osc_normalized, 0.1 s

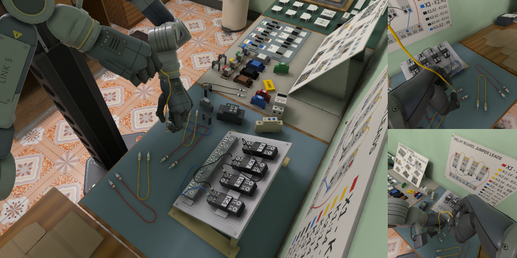R 398 -30 359, -9 35 -93, 97 26 0, 0, tips 18 38 107, 19 51 108, 7 45 65, -10 42 58, -21 41 53. L 401 -10 143, -13 -39 -91, -97 26 3, 10, tips 17 -29 107, 18 -65 108, 6 -43 74, -10 -40 66, -21 -39 59. Base. Camera 746 -315 734, -37 46 -80, 82 58 -5

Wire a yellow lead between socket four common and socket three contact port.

[0.000, 0.000, 0.000, 0.000, 0.000, 0.000, 0.99, 0.000, 0.000, 0.000, 0.000, 0.000, 0.000, 0.000, 0.000, 0.000, 0.000, 0.000, 0.000, 0.000, 0.000, 0.000, -0.006, -0.007, -0.003, 0.000, 0.000, 0.000, 0.88, 0.000, -0.034, -0.002, 0.003, 0.026, -0.001, 0.000, 0.000, 0.000, 0.000, 0.000, 0.000, 0.000, 0.000, 0.000, 0.000, 0.000, 0.000]
